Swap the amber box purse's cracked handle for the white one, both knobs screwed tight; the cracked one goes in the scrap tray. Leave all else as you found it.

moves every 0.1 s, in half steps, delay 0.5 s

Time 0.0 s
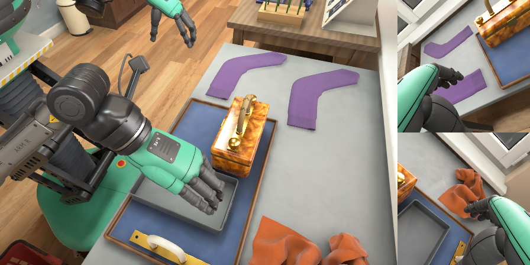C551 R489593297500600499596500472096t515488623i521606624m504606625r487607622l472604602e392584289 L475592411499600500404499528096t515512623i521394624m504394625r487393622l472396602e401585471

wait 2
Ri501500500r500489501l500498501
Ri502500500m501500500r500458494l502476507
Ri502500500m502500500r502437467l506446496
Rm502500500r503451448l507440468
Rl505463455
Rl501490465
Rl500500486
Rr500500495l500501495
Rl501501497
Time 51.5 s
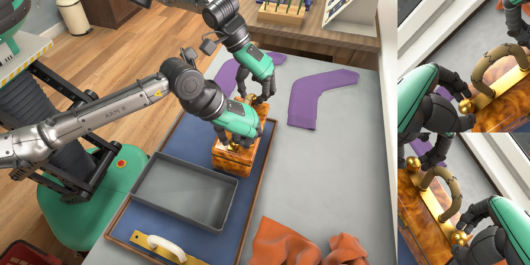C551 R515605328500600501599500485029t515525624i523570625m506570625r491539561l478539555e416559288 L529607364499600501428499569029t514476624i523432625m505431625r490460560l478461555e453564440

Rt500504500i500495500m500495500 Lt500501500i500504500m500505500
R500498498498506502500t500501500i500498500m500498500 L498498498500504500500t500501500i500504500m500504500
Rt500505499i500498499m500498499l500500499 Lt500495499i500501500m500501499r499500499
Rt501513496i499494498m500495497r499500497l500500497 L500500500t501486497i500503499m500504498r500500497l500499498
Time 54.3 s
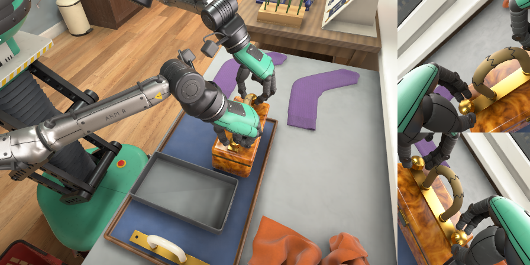C551 R515605328500600500600500491024t516528624i524567625m506567625r490541557l478541552e416558287 L529607364500600501423499564025t515474624i523435625m506432625r490460558l478460552e453564440

R498500498498498500500t501508498i499498499m500497498r500501499l500500499 L500498498500496500500t501487496i499505499m500505498l501500497
R498500500500494500500t502516495i499494498m500493497r500500497l501500497 L500496498500494500500t501487497i499505499m500506498r500500497l501500498
R500498500500496500500t501519493i499491497m499491496 Lt501486496i500505499m499507498r500500497l501499498
R500496500500506500500r500500497l501501497 L500496500500506500500i500506499m499508498l500500498
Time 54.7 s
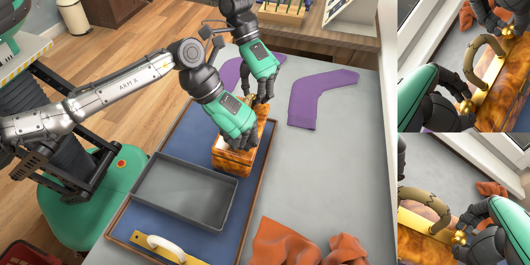C551 R515605328500600501587500450020t515529624i524565625m506564625r490540566l479539560e420559296 L529607364500600500443500582018t516470624i523437625m506435625r490459564l479461558e454562440

R500496500500522500500i498491497m500490496r500500497 L500494500500520500500t502485495i499507498m500509497r500499497l500500498
R500496500500552500500i498491498r500500497l500500498e523488543 L500494500500548500500t502484495l500500498
R500498500500572500500t501517495r500500497l500500498 L500496500500566500500r500499497l500499498
R498496502498556500500l500500498 L500496500500554500500l500499498
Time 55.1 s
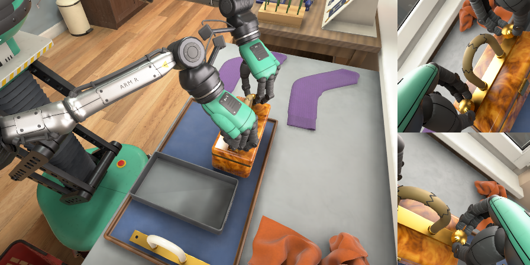C551 R515605328500600500588500453017t516532623i524564625m506564625r490540563l479539557e420560296 L529607364500600500441500581017t515469624i523438625m506435625r490459561l479460555e454562440

R498498500498518500500r500501497l500501498 L498496500500520500500
R498498498500458500500 L498496498500478500500t500482495i499507498m499509497r500499499l500499499
R498500498500410500500 L498496500500442500500t500483495
R498498498500384500500t501518494m499491497r500501499l500501498e458506403 L498496500500416500500t501484495i499506498
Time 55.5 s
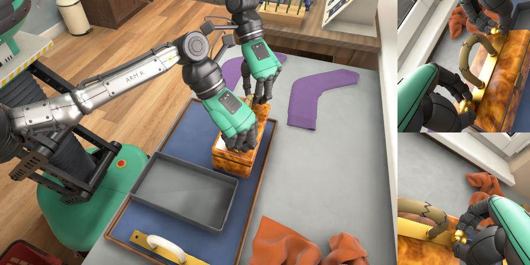C551 R516604328500600501566500425017t515532623i523564625m506563624r490540560l479540554e423558303 L530606364500600500471500596016t516469624i523439625m507436625r490458557l479459552e456559436

R498498500500380500500 L498496500500400500500t501487496i499505498m500507497
R498498500502384500500 L498496500500388500500t501491498i499503499m500506498e481532497
R498498500502394498500i499491497r499501499 L498498500500382500500t500493498i499502499m500504498
R500496498502410498500 L500500498500382500500t500494498
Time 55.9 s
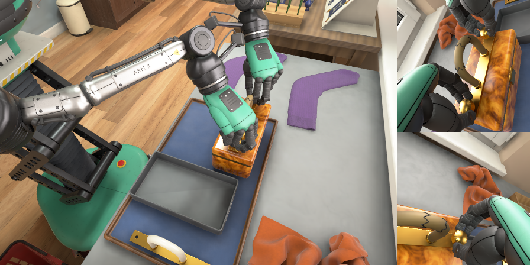C551 R515604328499600500587500451017t515532624i523564625m506563624r490541557l479540552e421559299 L529606364500600500452500588016t515468624i524439625m506436626r490457556l478458551e456560437

R500496498502428498500 L500500500500392500500t500494498r499500501l500500501
R502496500502456500500 L498500500502428500500t500492498i500503499m500506498
R500496500502484500500 L498500502502478500500t501486496i499506498m500508497r500500501
R500496500502524500500 L498500500504542499500t501480494i499509498m500511496
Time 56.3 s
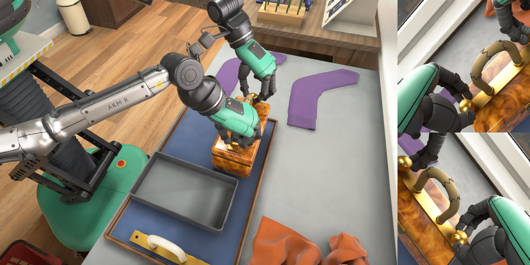C551 R515604329499600499597501525017t515532624i523564625m505563625r490542556l478541551e416558286 L529606364500600499405500531017t516469624i523438625m506435625r490457556l478458551e452566439

R498496500500556500500 L498500502502590502500t501480493i499509497r500500499
R498498502500582500500 L498498502502614500500l501500499
R500498502500588500500 L500496502500610500500t500486496i499506498m500508497r500499499
R500498502500562498500 L500496500498572498500t500488496i499505498m500507497
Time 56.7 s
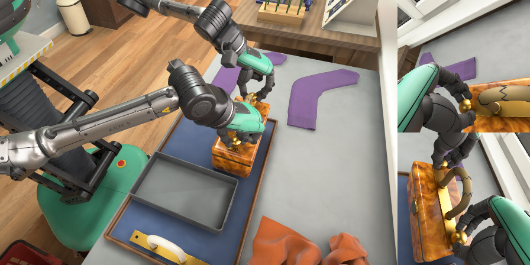C551 R515604328500600500587500549016t515532624i524564625m505563625r490542556l478541551e417556286 L530606364500600499400500492017t516469624i523439625m506436625r490458557l478458552e452567430

R500498500500528498500 Lt500489497i499504499
L500500500498506500500t500490497i499503499m500506498
hold
Lt500490497
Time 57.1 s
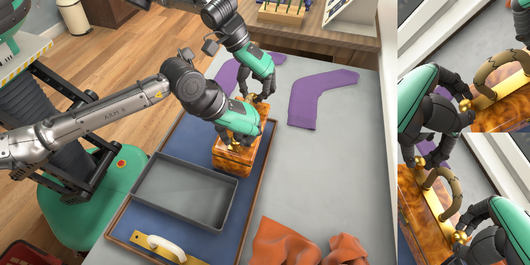C551 R515604328500600500600500503016t515532624i524564625m505563625r490542556l478541551e416558287 L529606364500600501416499555016t516468624i524440625m506436625r490457556l478458551e452565439

R500500502 Lm500507497
hold
Lt501488497i499505499m500508497
R498500502 Lt501486496
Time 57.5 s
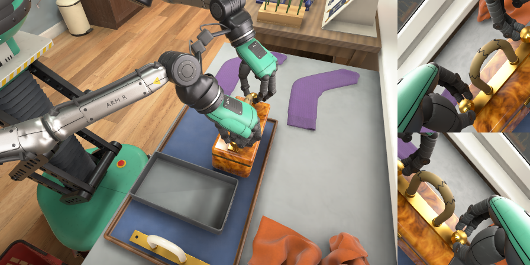C551 R515604328501600500600499491016t515532624i524564625m505563625r490542556l478541551e416559288 L530605364500600500425500566016t515469624i524439625m506435625r490457556l478458551e452565440

Li499506498m499508497
Lt501487496i499505498
Lt501489497i499504499
Lm500507497
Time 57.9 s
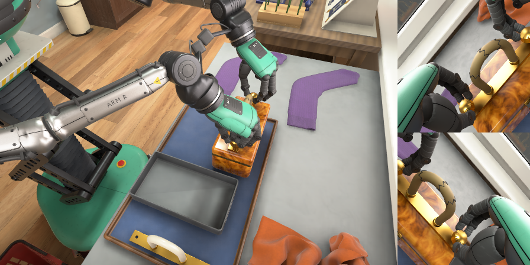C551 R515604328500600500600500491016t515532624i524564625m505563625r490542556l478541551e416559288 L530606364500600500424500566016t516469624i524439625m507436625r490457556l478458551e452565440

hold
R500496500 L498496500t500489497
R500490500e503490495 L498490500t500490497m500506498
R500484500 L498484500
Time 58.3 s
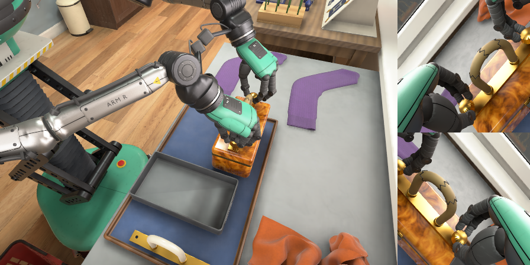C551 R515604329500600500600500491016t515532624i524564625m505563625r490542556l478541551e416559288 L530606364500600500424500566016t516469624i524439625m506436625r490457556l478458551e452565440

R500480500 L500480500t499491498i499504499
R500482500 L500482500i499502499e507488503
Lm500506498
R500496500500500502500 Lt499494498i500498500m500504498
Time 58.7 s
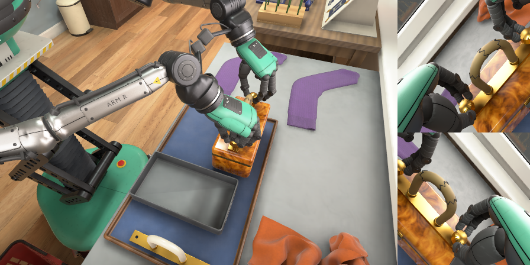C551 R515603329500600500600500491016t515532624i524564625m505563625r490542556l478541551e417558288 L529605364500600500424500566016t516469624i524439625m506436625r490457556l478458551e453565440

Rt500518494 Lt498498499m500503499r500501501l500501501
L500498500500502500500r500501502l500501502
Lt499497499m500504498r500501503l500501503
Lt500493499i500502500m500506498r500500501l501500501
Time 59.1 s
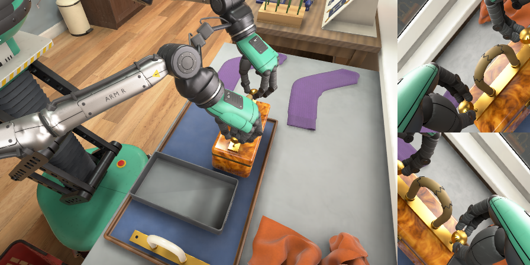C551 R515600329500600500600500491016t515532624i524564625m505563625r490542556l478541551e417557288 L529602364500600500424500565015t516469624i523442624m506435626r490457556l478458551e453563441

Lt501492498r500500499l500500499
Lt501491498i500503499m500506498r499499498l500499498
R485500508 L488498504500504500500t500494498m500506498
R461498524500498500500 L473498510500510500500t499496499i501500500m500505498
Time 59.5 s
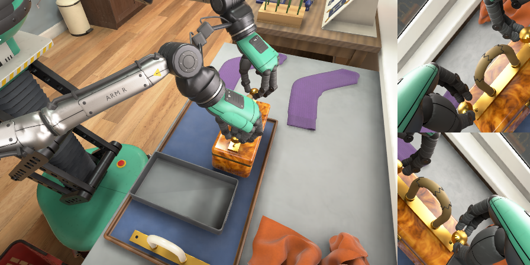C551 R515600329500600500600500491016t514532624i524564625m505563625r490542556l478541551e417556288 L530602364500600500425500566016t515469624i523440625m506436625r490458559l478459553e453563441

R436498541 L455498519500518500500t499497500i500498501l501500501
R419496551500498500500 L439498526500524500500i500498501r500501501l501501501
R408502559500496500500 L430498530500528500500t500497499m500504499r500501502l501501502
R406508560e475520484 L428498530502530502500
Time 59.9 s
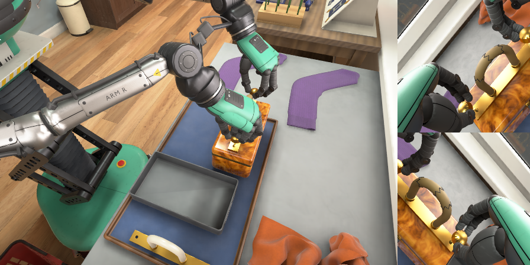C551 R515600329500600500600500491016t514532624i524564625m505563625r490542556l478541551e417557288 L529602364500600500426500567013t516467624i523443624m507435625r490457557l478458552e453563441

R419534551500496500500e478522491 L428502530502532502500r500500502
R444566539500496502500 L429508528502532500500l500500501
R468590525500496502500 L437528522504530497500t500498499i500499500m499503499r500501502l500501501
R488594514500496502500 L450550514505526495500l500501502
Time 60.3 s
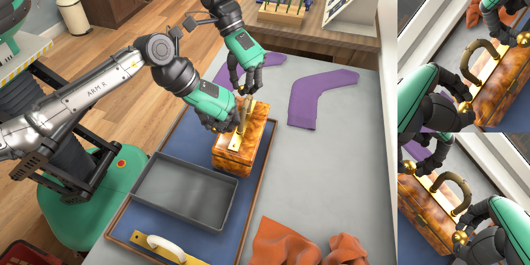C551 R498601340501600500600499493016t514532624i524564625m505563625r490542556l478541551e412561283 L516602369501600500438501579015t515469625i523441625m507436625r490458559l479459553e449565451

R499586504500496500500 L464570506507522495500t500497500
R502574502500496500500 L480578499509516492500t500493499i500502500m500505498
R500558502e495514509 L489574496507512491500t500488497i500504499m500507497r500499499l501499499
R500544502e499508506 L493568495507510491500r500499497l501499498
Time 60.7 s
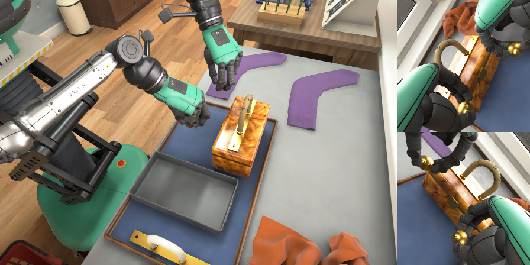C551 R488614347500600500600500496016t514532624i524564625m505563625r490542556l478541551e407567283 L503605374502600502456500590016t516469624i523440625m506436625r490459561l478460555e443565462

R500528500e499506504 L495558497505508493500t500492498m500506498l501499498
R500512500 L495548497505506493500t499496499i500499500m500506498r500499497l500499498
R500502500500498500500t501509497i499496499m500495498 L495538497503506493500t499497500i500498501m500505499
R500498500500496500500t501500500i500500501m500499500 L495530497t499498500i500497501r500500501
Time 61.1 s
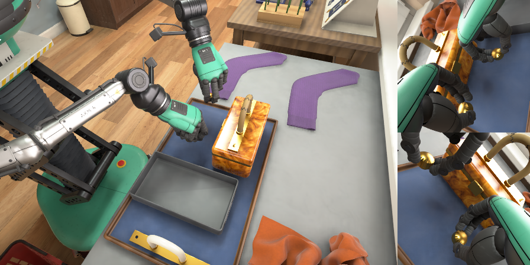C551 R488627348500600500600500497016t514532624i524564625m505563625r490542556l478541551e405572286 L500618375507600506465497594014t516468624i523442625m506436625r490459561l478460556e440569463

R500498500500496500500t500499500i500501500m500501500 L498520498502502498500m500504499r500501502l501501501
Rt500499500i500501500m500502500 L500508500t499498499m500503499r500501503l501501502
R498500500t499499500i500502500m500502500 Lr500501503l501501503
Rt500498500i500503500m500503500 L500498500500500498500i500499500
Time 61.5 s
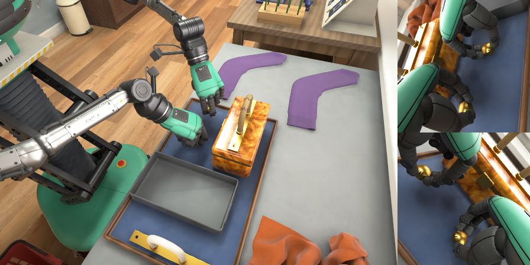C551 R488631348500600500600500498017t514531624i523564625m505564625r490542556l478541551e405572286 L499629374513599508470496595014t516468625i523442624m506436626r490457558l478459553e439572461

Rt500492500i500507500m500506500r500500503l500500502 Lm500502499r500501502l500501502
Ri500505500r500499504l500499503
Rm501504500r501497504l501498506 Lr500500502l500500501
Ri500501500r500499505l500499504 Ll500500501
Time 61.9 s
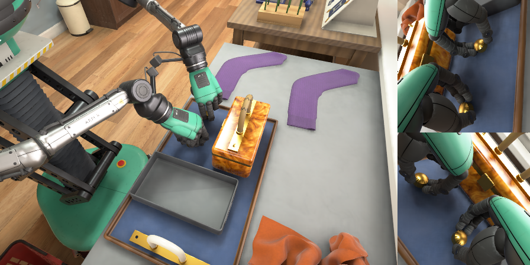C551 R488631348500600500600500500021t514529624i524566625m505566625r490542556l478541551e405572286 L499631374513599509470495595016t515469625i523441625m507436626r490459561l479460555e438572461

Rt501499500r500499504l500500503
R500498498r500501503l500500502
Rr500500502
Rr500500502l501500501 Ll501500501
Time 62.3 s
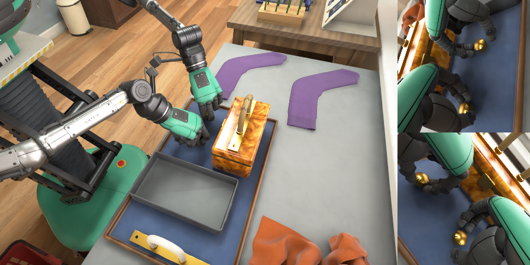C551 R488631348500600500600500500035t514522624i524571625m506572625r490540561l478540555e405572286 L499631374514599509470496595016t515469625i523440625m507436626r490459563l479461557e438572461

Rl501500501
hold
R500496500l500499501 L500500500
R500474500t500505499i500497499m500497499
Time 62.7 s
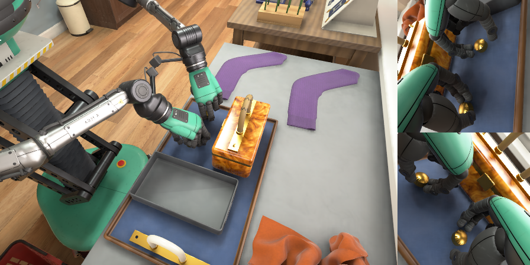C551 R488630348500600500600500500036t515521624i524572625m506572625r490540565l479540559e405572286 L499631374514599509470496595016t515469625i523440625m507436626r490459564l479461558e438572461

R500448500t500501500i500499500m500499500 L500502500
R500418500t500506499i500497499m500497499r500500499l500500499 L500502500
R502398500t500498501i500501501m500501501r500500501l501500500 L500504500
R502386500500502500500r500500501e522460486
R502384500l500500501e524456488 Lt500499499m500502499
R506384501500504500500e528456496 L500500500500498500500t500499500m500501500
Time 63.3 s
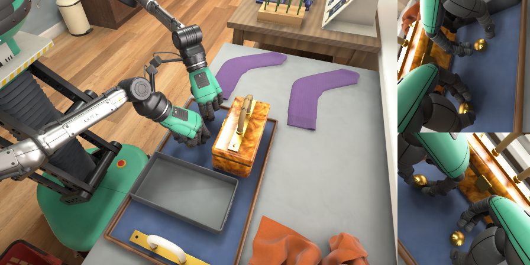C551 R488624348500600500600500500032t515524624i524571625m506571625r490540566l478539559e405571285 L499631374514599509470496595016t515469625i523440625m507436626r490459564l479461558e438573461

R516388499500506502500e533458507 L500500500500496500500t500501500m500499500
R542400499500514502500e545458525 Lt500501500i500498500m500498500
R569420499498522500500e554458546 Lt500502500i500497500m500497500
R593450499498530500500e557462564 Lt500503500i500497500m500497500
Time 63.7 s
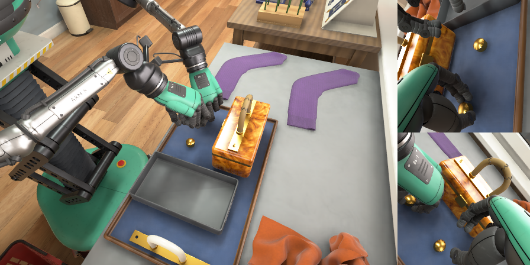C551 R488605347500600500600500499034t515522624i524571626m506571626r490540566l479539559e409564282 L499632374514599509470496595017t515470624i523440625m507436626r490459564l479461558e438573460

R603476498500534500500e553464575 Lt500506500i500494500m500495500
R599496496500532500500 Lt500509500i500489501m500492500r500500501l500500501
R589500498500528498500
R575502498500524498500 L498500500r500500501
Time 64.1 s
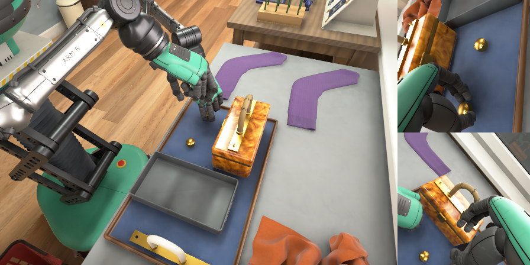C551 R498584347500600500599500488034t515522624i524571626m506571626r490540566l478539560e417556286 L499632374514599509469496595021t515472625i523438625m507434626r490459564l479461558e438573460

R559500499499520496500
R534502499 Lr500501501
hold
hold
